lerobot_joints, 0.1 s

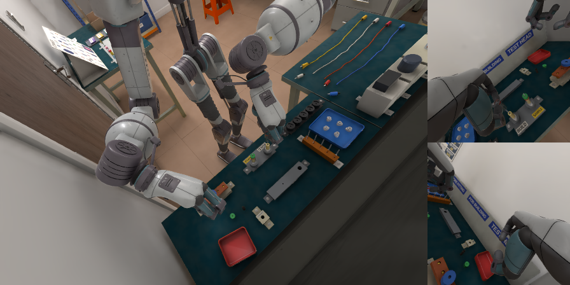R joints -6 13 46 123 57 -72 -43, 439 -528 965, 40 -4 -92, 90 23 38, 14, tips 24 34 133, 26 83 135, 8 54 93. L joints 67 13 -96 115 17 -81 79, 451 -233 920, 8 -4 -100, -88 46 -9, 3, tips 24 -40 133, 27 -72 135, 9 -56 78. Torso joints 568. Camera 612 -537 1470, -47 29 -83, 78 58 -24
{"right_j1.pos": -6.1, "right_j2.pos": 13.2, "right_j3.pos": 45.5, "right_j4.pos": 123.2, "right_j5.pos": 57.0, "right_j6.pos": -72.3, "right_j7.pos": -43.4, "right_grip.pos": 12, "right_thumb_x.pos": 24.3, "right_thumb_y.pos": 33.9, "right_thumb_z.pos": 133.2, "right_index_x.pos": 26.0, "right_index_y.pos": 82.5, "right_index_z.pos": 134.8, "right_middle_x.pos": 8.4, "right_middle_y.pos": 54.4, "right_middle_z.pos": 93.1, "left_j1.pos": 67.1, "left_j2.pos": 13.0, "left_j3.pos": -96.3, "left_j4.pos": 115.1, "left_j5.pos": 17.0, "left_j6.pos": -81.5, "left_j7.pos": 78.8, "left_grip.pos": 3, "left_thumb_x.pos": 24.4, "left_thumb_y.pos": -40.3, "left_thumb_z.pos": 132.9, "left_index_x.pos": 27.1, "left_index_y.pos": -72.1, "left_index_z.pos": 134.7, "left_middle_x.pos": 8.9, "left_middle_y.pos": -55.6, "left_middle_z.pos": 78.3, "t1.pos": 568.5}

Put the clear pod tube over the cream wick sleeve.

{"right_j1.pos": -6.1, "right_j2.pos": 13.2, "right_j3.pos": 45.5, "right_j4.pos": 123.2, "right_j5.pos": 57.0, "right_j6.pos": -72.3, "right_j7.pos": -43.4, "right_grip.pos": 12, "right_thumb_x.pos": 24.4, "right_thumb_y.pos": 33.0, "right_thumb_z.pos": 133.6, "right_index_x.pos": 25.8, "right_index_y.pos": 83.0, "right_index_z.pos": 135.3, "right_middle_x.pos": 8.4, "right_middle_y.pos": 54.4, "right_middle_z.pos": 93.7, "left_j1.pos": 67.1, "left_j2.pos": 12.8, "left_j3.pos": -96.4, "left_j4.pos": 114.7, "left_j5.pos": 17.3, "left_j6.pos": -81.6, "left_j7.pos": 78.5, "left_grip.pos": 0, "left_thumb_x.pos": 25.0, "left_thumb_y.pos": -44.6, "left_thumb_z.pos": 130.5, "left_index_x.pos": 27.9, "left_index_y.pos": -67.5, "left_index_z.pos": 132.7, "left_middle_x.pos": 8.9, "left_middle_y.pos": -55.2, "left_middle_z.pos": 79.0, "t1.pos": 568.5}
